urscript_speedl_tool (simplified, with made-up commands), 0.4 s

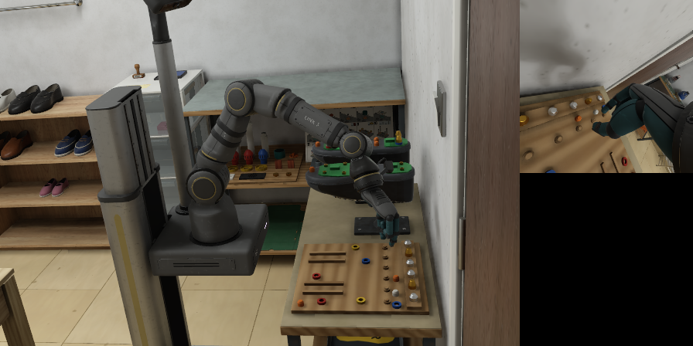R 211 677 1200, 0 100 1, 33 1 -94, 12, tips 13 22 104, 13 57 105, 5 37 63. Base. Camera 790, -4 38 92, 99 11 0

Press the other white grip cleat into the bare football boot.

speedl(in_tool([-0.033, 0.126, 0.093, -0.01, 0.00, 0.46]), a=5)
rq_move(217)
set_thumb([0.000, 0.000, 0.000])
set_index([0.000, 0.000, 0.000])
set_middle([0.000, 0.000, 0.000])
set_base([0.000, 0.000, 0.000])
